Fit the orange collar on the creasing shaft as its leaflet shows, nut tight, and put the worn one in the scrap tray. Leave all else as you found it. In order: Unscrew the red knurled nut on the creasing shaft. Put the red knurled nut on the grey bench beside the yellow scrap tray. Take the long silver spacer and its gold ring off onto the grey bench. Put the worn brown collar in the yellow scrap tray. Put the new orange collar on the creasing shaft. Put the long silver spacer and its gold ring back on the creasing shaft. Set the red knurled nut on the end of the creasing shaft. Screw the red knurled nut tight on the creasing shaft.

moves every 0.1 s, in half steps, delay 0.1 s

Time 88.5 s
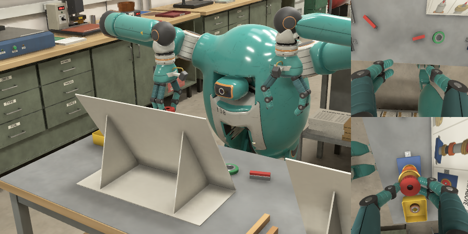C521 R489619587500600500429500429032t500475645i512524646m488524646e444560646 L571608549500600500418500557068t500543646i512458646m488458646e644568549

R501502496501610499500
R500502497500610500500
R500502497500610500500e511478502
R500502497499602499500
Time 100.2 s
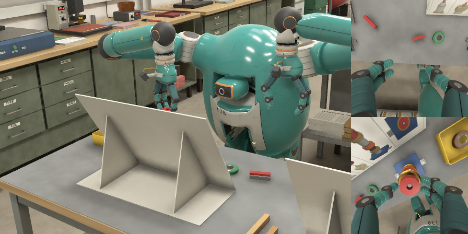C521 R489619587500600500453500588047t500467645i512532646m488531647e441579641 L571608549500600500418500557068t500543646i512458646m488458646e644568549

hold
hold
Rt500504500i500496500m500496500
R501500499500502500500t500505500i500495500m500495500
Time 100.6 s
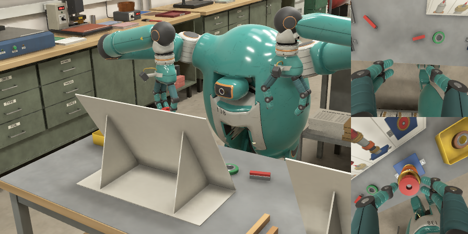C521 R489619587500600500453500588046t500468645i512531646m488531647e441579641 L571608549500600500418500557068t500543646i512458646m488458646e644568549

Rt500505500m500495500
R500500500500506500500t500505500i500495500m500495500
R499500501500518500500t500501500i500499500m500499500
R499500501500534500500t500509498i500494499m500494499
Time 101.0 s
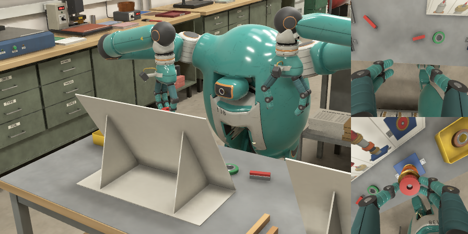C521 R489619587500600500457500590037t500472646i512526646m488526647e441579641 L571608549500600500418500557068t500543646i512458646m488458646e644568549

R500500500500564500500t500522492i500485495m500485495
R500500500500592500500t500532486i500477492m500477492
R499500501500606500500t500530487i500479492m500479492e499484507
R499500501501606499500i500478493m500478493
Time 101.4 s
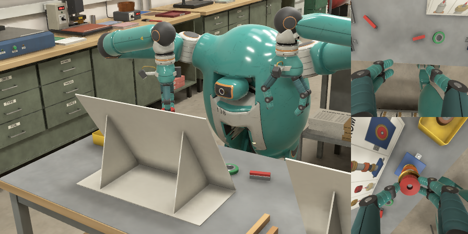C521 R489619587500600500509500600033t500474645i512525646m488524646e441578641 L571608549500600500418500557068t500543646i512458646m488458646e644568549

R499500501501606499500t500528489i500479493m500479493
R499500501500608500500t500527489m500480493e500482506
R500500503500606500500t500526490i500480494
R501498501500606500500i500481494m500481494
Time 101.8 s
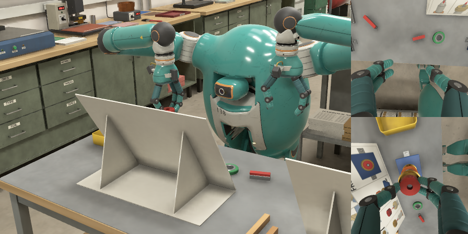C521 R489619587500600500577500563033t500474645i512525646m488524646e441575642 L571608549500600500418500557068t500543646i512458646m488458646e644568549

R501500501500606500500
R501500501500606500500t500525490e502480507
R501500501500606497500
R501500501500606497500m500482494
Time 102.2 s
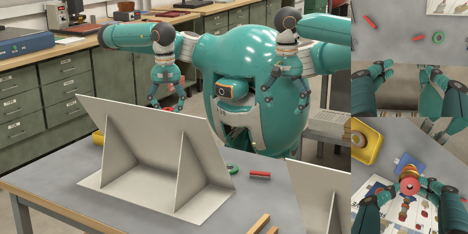C521 R489619587500600500598500480033t500474645i512525646m488524646e441570644 L571608549500600500418500557068t500543646i512458646m488458646e644568549

R500500500500608500500
R500498500500608500500e504480504
R500500500501606499500
R500500500501606499500
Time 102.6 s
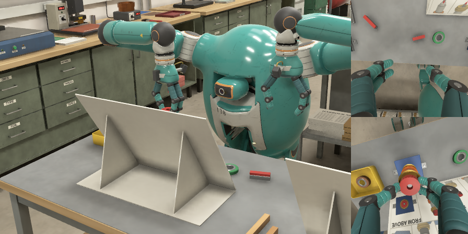C521 R489619587500600500562500421033t500474645i512525646m488524646e442568644 L571608549500600500418500557068t500543646i512458646m488458646e644568549

R500498500500606500500e504482504
R501500499500606500500
R501500499499608499500e506478505
R500500500499606499500
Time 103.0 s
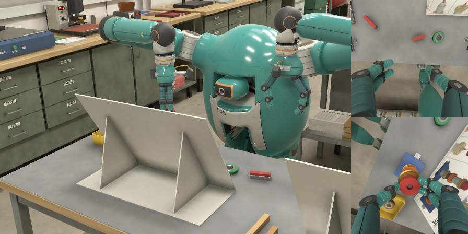C521 R489619587500600500487500401033t500474645i512525646m488524646e443565645 L571608549500600500418500557068t500543646i512458646m488458646e644568549

R500500500500606500500
R499500499501606499500
R499500499500606500500e509478503
R499500499500606500500
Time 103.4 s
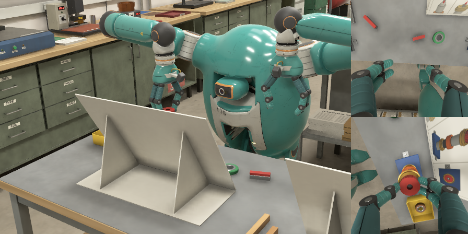C521 R489620587500600500421500439033t500474645i512525646m488524646e444561646 L571608549500600500418500557068t500543646i512458646m488458646e644568549

R499500499500608500500
R499500499500606500500e506480505
R499500499500606500500
R497500500499600499500
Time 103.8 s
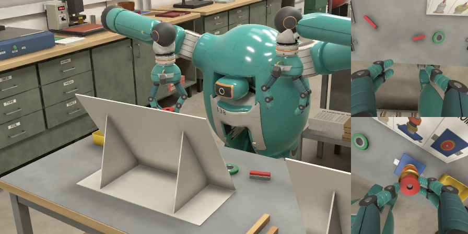C521 R489619587500600500401500514033t500474645i512525646m488524646e445556647 L571608549500600500418500557068t500543646i512458646m488458646e644568549

R497500500499564499500
hold
hold
hold
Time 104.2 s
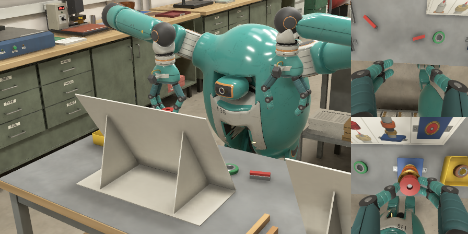C521 R489620587500600500414500550033t500474645i512525646m488524646e446554648 L571608549500600500418500557068t500543646i512458646m488458646e644568549

Rt500513496i500490497m500491497
R497498500500490500500t500501500i500499500m500499500
R497498500500464500500t500499500i500501500m500501500e499502501
R499500499500436500500t500498500i500503500m500503500
R500500500501410501500t500498500i500504500m500504500
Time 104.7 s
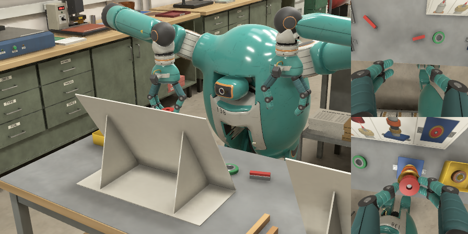C521 R489620587500600500404500527038t500471645i512526646m488525646e446555648 L571608549500600500418500557068t500543646i512458646m488458646e643569549

R501498501499396501500t500497500i500504500m500504500e496512496
R501502501500390500500i500503500
R500502500500388500500m500503500
R500502500500386500500i500502500
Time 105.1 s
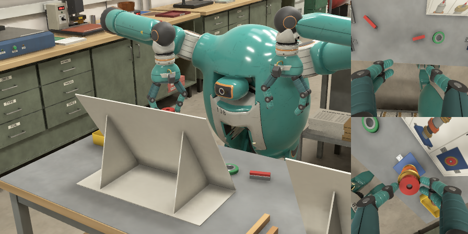C521 R489619587500600500409500459044t500468645i512530646m488529646e445558647 L571608549500600500418500557068t500543646i512458646m488458646e644568549

R500500500499388501500e494516497
R500500500499390501500m500501500
R500498500500388500500
R500500500501388501500
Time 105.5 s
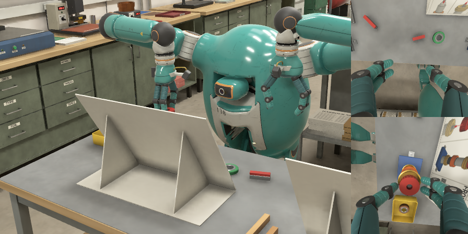C521 R489619587500600500469500405046t500468645i512531646m488531646e443562646 L571608549500600500418500557068t500543646i512458646m488458646e644568549

R500502500500390503500e497516494
R500500500499388501500
R500500500500388500500e497512497
R500502500500388500500
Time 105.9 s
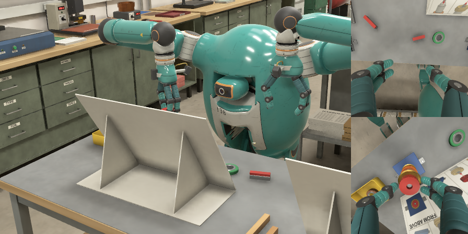C521 R489619587500600500550500413046t500468645i512531646m488531646e442567645 L571608549500600500418500557068t500543646i512458646m488458646e644568549

R500500500500388500500
R500500500500388500500
R500500500499390501500e500512494
R500500500499390501500
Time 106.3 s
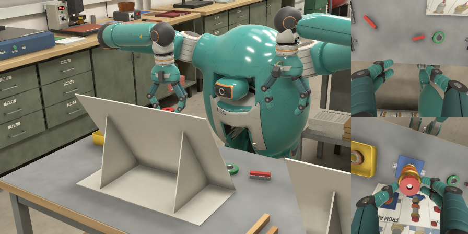C521 R489620587501600500599499489046t500468645i512531646m488531646e441571644 L571608549500600500418500557068t500543646i512458646m488458646e644568549

R500498500499388501500
R500500500500390503500
R500500500499390501500e501514493
R500502500500390500500
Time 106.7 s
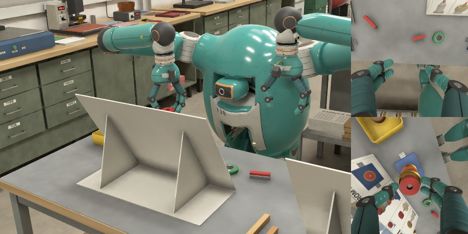C521 R489619587500600500575500566046t500468645i512531646m488531646e441575642 L571608549500600500418500557068t500543646i512458646m488458646e644568549

R500500500500388500500e501510496
R500500500500388500500
R500500500499390501500
R500502500499388501500
